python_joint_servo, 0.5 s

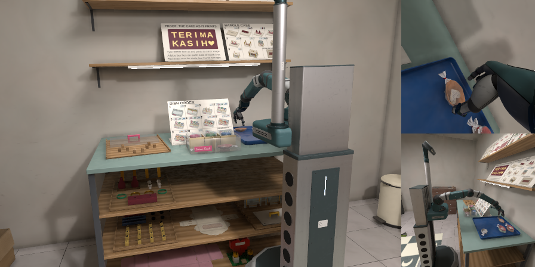R joints 3 70 47 21 -20, 858 -39 70, 8 -21 -97, 97 23 3, 51, tips 16 1 124, 16 92 125, 6 43 74. Torso joints 645. Base. Camera -1102 785 466, 94 -25 -22, -26 -96 -3
arm.servo_j([0.053, 1.226, 0.823, 0.375, -0.355])
arm.gripper.move(0.051)
arm.move_thumb(0.016, 0.001, 0.124)
arm.move_index(0.016, 0.092, 0.125)
arm.move_middle(0.006, 0.043, 0.074)
torso.move(0.645)
base.move(0.000, 0.000, 0.000)

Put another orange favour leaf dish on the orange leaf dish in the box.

arm.servo_j([0.058, 1.323, 0.740, 0.360, -0.442])
arm.move_thumb(0.016, 0.002, 0.124)
arm.move_middle(0.006, 0.044, 0.074)
